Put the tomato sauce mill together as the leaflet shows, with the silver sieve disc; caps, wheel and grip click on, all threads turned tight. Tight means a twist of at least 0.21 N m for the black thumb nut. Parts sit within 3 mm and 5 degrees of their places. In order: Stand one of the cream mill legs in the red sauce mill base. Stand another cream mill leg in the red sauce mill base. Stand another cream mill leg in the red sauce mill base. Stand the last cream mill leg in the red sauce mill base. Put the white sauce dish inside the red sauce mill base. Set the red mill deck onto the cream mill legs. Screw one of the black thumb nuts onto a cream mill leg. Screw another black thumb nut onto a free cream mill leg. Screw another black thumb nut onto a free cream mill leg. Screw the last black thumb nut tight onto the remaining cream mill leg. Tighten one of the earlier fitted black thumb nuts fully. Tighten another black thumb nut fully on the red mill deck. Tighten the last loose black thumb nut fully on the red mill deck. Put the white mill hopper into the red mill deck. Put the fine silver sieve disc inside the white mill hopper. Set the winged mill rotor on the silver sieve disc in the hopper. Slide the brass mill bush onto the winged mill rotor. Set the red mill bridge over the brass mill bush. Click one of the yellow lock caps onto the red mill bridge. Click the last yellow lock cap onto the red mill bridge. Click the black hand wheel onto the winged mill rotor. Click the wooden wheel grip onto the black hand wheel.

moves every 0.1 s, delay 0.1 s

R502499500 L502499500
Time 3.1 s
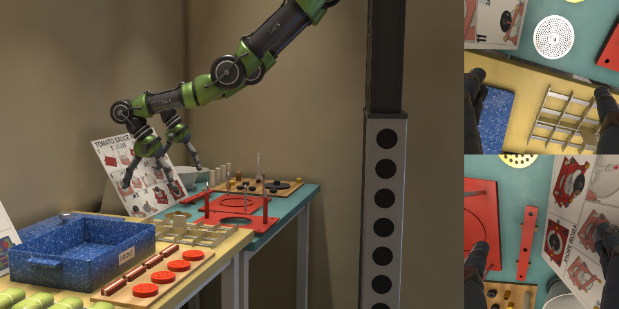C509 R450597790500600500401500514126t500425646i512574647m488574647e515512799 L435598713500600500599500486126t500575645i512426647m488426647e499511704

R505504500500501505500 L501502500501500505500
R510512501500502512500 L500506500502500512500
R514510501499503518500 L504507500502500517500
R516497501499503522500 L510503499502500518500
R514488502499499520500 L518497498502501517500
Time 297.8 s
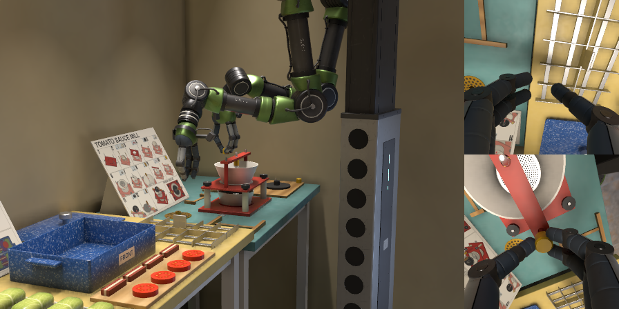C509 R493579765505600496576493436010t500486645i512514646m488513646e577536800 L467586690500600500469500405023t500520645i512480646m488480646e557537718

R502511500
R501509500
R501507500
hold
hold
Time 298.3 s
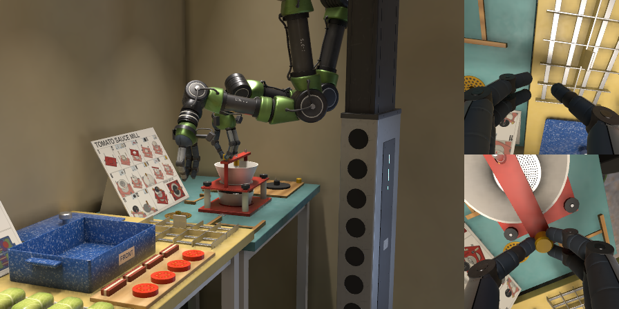C509 R493583765505600496576493436010t500486645i512514646m488513646e577536800 L467586690500600500469500405023t500520645i512480646m488480646e557537718

hold
hold
Rt500507498i500494498m500494498
Rt500501500i500499500m500499500
Rt500499500i500502500m500502500
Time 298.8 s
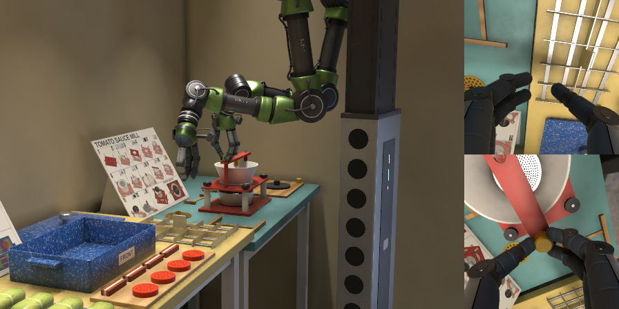C509 R493584765505600496576493436012t500485645i512514646m488513646e577536800 L467586690500600500469500405023t500520645i512480646m488480646e557537718

Rt500498500i500503500m500503500
Rt500497500i500504500m500504500
Rt500492500i500508500m500508500
Rt500492500i500508500m500508500
Ri500506500
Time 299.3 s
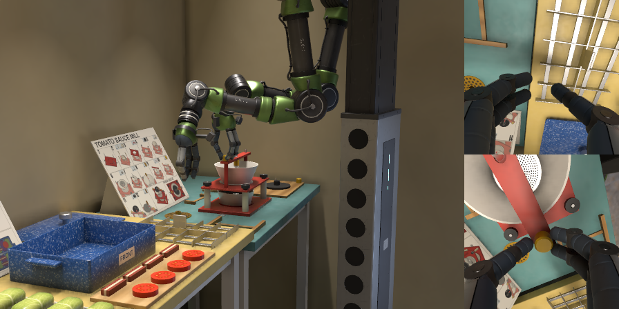C509 R493584765505600496576493436026t500478645i512522646m488521646e577536800 L467586690500600500469500405023t500520645i512480646m488480646e557537718

hold
Ri500501500
hold
R502498500
R502494500
R501488500
R503484498500500501500
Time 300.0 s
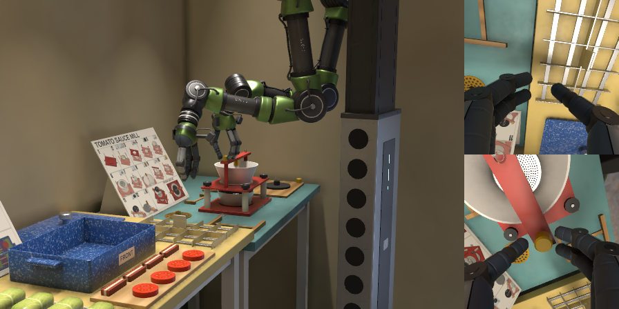C509 R493583765505600496576493436032t500475645i512524647m488524646e577536800 L467586690500600500469500405023t500520645i512480646m488480646e557537718

R506484496501500503500
R511488492503500504500
R515493489504500504500
R515497488503500504500
R513500491
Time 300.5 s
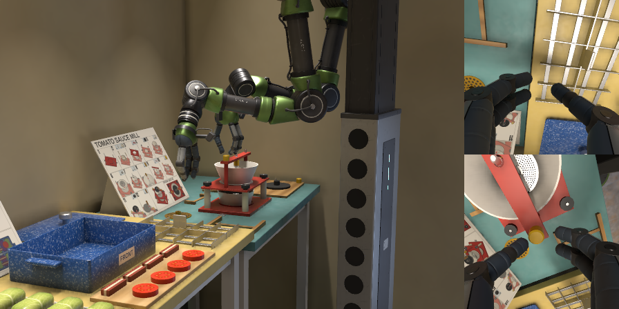C509 R495578763502600498577497436032t500475645i512524647m488524646e579537800 L467586690500600500469500405023t500520645i512480646m488480646e557537718

R509504494501500501500
R505508497
R503511499
R501512500
R502514500
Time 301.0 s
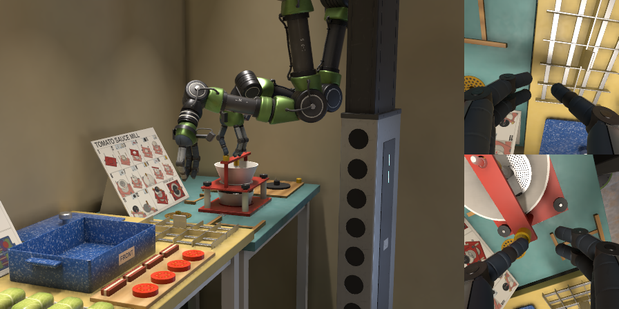C509 R498580760500600500576500436031t500476645i512524647m488524646e580537800 L467586690500600500469500405023t500520645i512480646m488480646e557537718

R502517500
R502518500t500498502m500500501
R502519500t500497503
R503520499
Rt500495504
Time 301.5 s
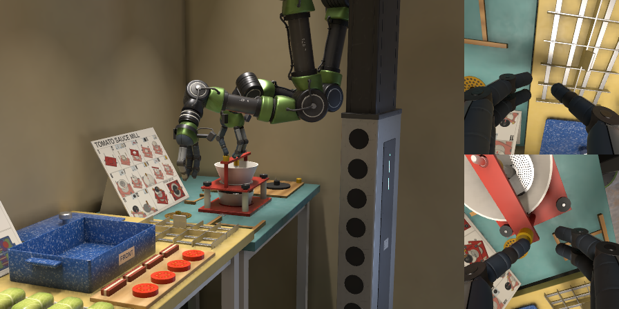C509 R498580760497600501576503435030t500478643i512524647m488524647e580537800 L467585691500600500469500405023t500520645i512480646m488480646e557537718

R503517499
R503513499t500494505
R503508500t500494505
R503504500t500493505
R502500500
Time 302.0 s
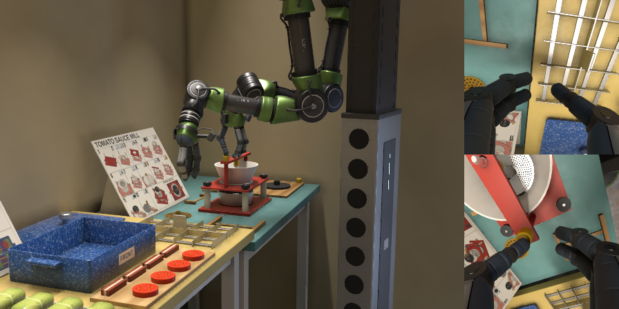C509 R498580760497600502576503435031t500476645i512524647m488524647e581537800 L467586691500600500469500405023t500520645i512480646m488480646e557537718

R501496501
R499494503497500497500t500494502
R494493507497500497500t500495501
R490494510496500496500t500499499
R487497513496500495500t500503497
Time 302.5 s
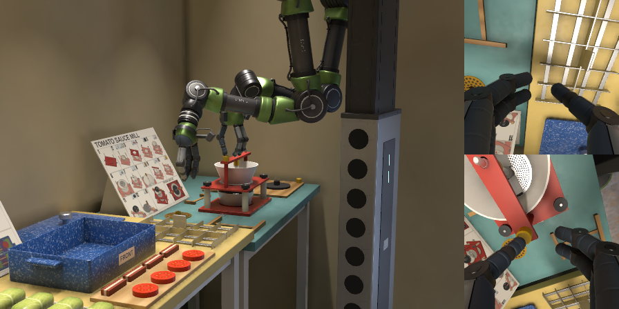C509 R497578761501600499576499435037t500470649i512524647m488524647e579537800 L466586690500600500469500405023t500520645i512480646m488480646e557537718

R488503512496500496500t500504497
R491508509
R496512505t500502499
R499514503
R501512501
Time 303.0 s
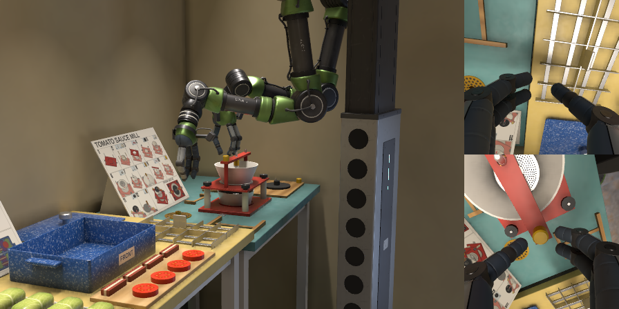C509 R493580764505600495576493436033t500474645i512524647m488524647e577536800 L466586690500600500469500405023t500520645i512480646m488480646e557537718

R501509501
hold
hold
hold
Rt500504500i500496500m500495500
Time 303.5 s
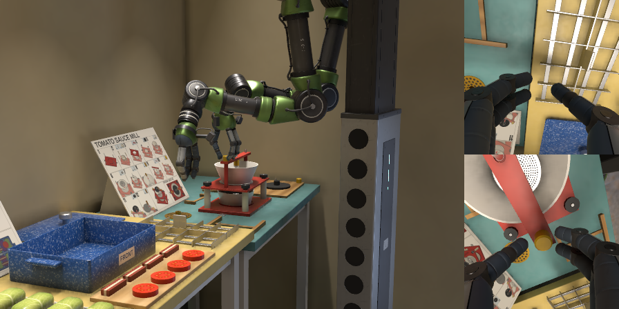C509 R493583765505600495576493436032t500475645i512524647m488524647e577536800 L467586690500600500469500405023t500520645i512480646m488480646e557537718

Ri500495500m500494500
Rt500505500
Rt500505500i500495500m500494499
Rt500504500i500495500m500494499
Rt500504500i500495500m500494500
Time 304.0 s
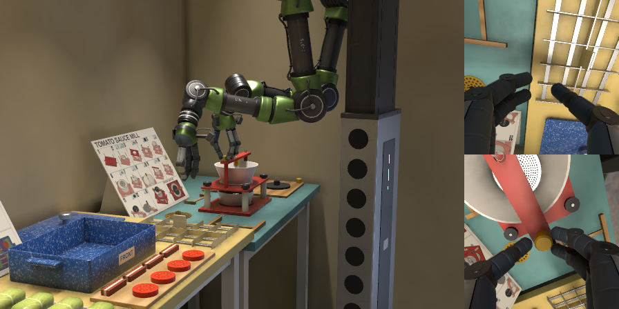C509 R493583765505600495576493436019t500481645i512518647m488517646e577536800 L467586690500600500469500405023t500520645i512480646m488480646e557537718

Rt500505500i500495500m500495500
Ri500499500m500501500
Rt500501499i500498499m500498499
Rt500504498i500496498m500496498
Rt500507497i500493498m500492498
Ri500493497m500492497
Ri500493498m500493498
Rt500507497
R501498500
R501497500
hold
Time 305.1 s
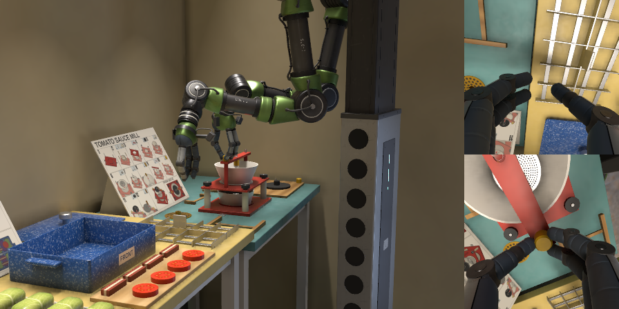C509 R493583765505600495576493435013t500484645i512515647m488513646e577536800 L467586690500600500469500405023t500520645i512480646m488480646e557537718

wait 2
Rt500504499i500496499m500497499
Rt500501500i500499500m500499500
Rt500498500i500501500m500502500
Rt500497500i500503500m500503500
R502498501t500496500i500504500m500504500
Rt500493500i500507500m500509500
Ri500506499
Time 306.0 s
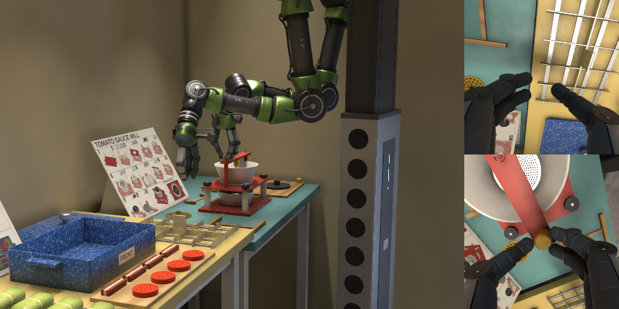C509 R493583765505600495576493436020t500480645i512519647m488517647e577536800 L467586690500600500469500405023t500520645i512480646m488480646e557537718

hold
hold
Ri500501500
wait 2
R501493500
R501483500
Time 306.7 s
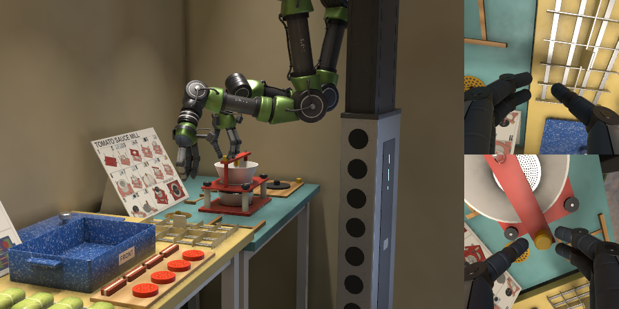C509 R493583765505600495576493436032t500475645i512524646m488524647e577536800 L467586690500600500469500405023t500520645i512480646m488480646e557537718

R503474503500502500500
R507470508500505500500
R513475517500510500500
R521483527500516500500
R526493535500520500500
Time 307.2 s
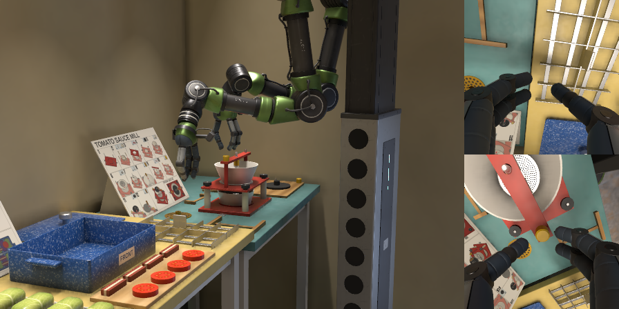C509 R494574767505600495573493432032t500475645i512524646m488524647e577536800 L467586690500600500469500405023t500520645i512480646m488480646e557537718

R528500539500523500500
R528505538500524500500
R526507536500525499500
R525508533500525499500
R523509531500525500500
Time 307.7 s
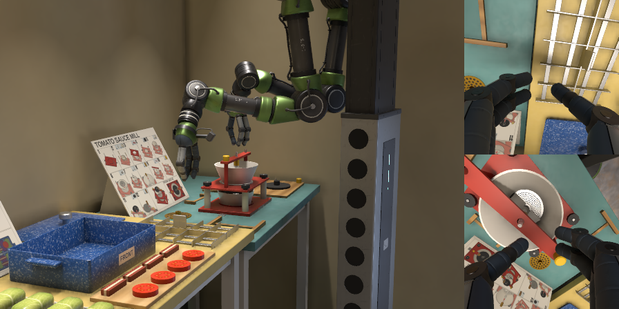C509 R505574782503600493546492412032t500475645i512524646m488524647e588538807 L467586691500600500469500405023t500520645i512480646m488480646e557537718

R523510530501525500500
R522510530501525500500
R521510529500525500500
R521510529500524502500
R521510528499522503500
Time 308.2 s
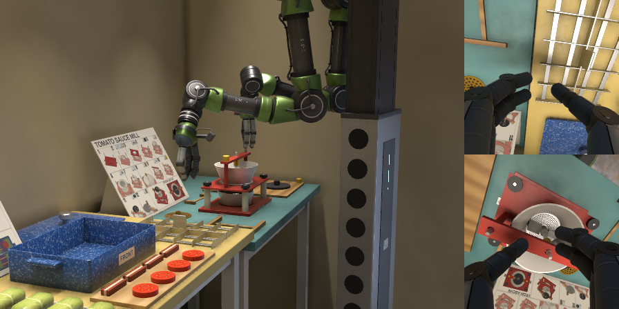C509 R513578795500600492513492401032t500475645i512524646m488524647e596539811 L467586691500600500469500405023t500520645i512480646m488480646e557537718

R522511528499521504500
R522512528499522504500
R522512528499522504500
R522512529499523504500
R522513529499523503500
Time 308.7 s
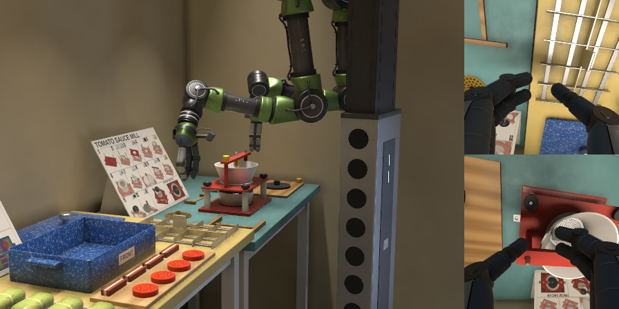C509 R521583806492599492483491402032t500475645i512524646m488524647e607538813 L467586691500600500469500405023t500520645i512480646m488480646e557537718

R523513530499524502500
R523514531499524501500
R523514530499523501500
R520513527499520500500
R518511524499517499500
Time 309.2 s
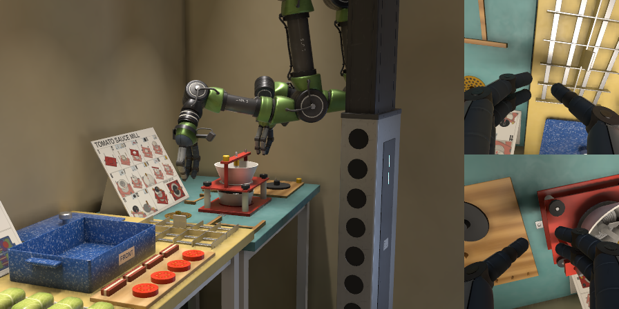C509 R530588818487599493453488413032t500475645i512524646m488524647e615537812 L467586691500600500469500405023t500520645i512480646m488480646e557537718

R516510521500514498500
R519512526500515496500
R526517537500517493500
R533523547499516492500
R538527554499511494500
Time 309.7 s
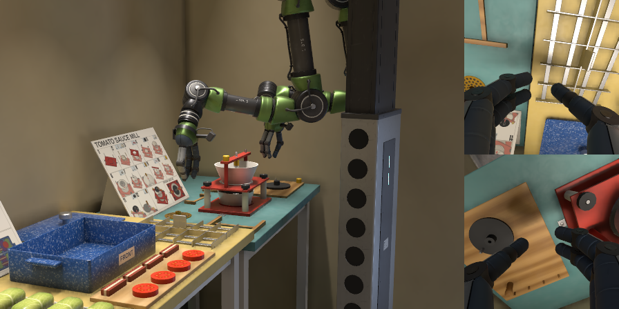C509 R537594830491599495434490426032t500475645i512524646m488524647e616536807 L467586691500600500469500405023t500520645i512480646m488480646e557537718

R540528557
R542529558
R542529557
R542530557
R541529556
